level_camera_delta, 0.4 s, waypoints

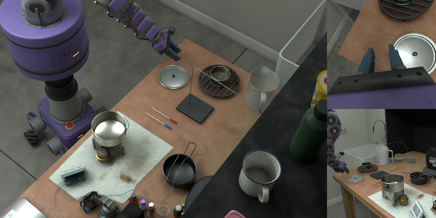R 84 1391 1308, 68 73 -6, -8 0 -100, 36. Base. Camera 2306, 1 81 59, 100 -2 0

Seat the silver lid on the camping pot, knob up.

R488502422 B500500500
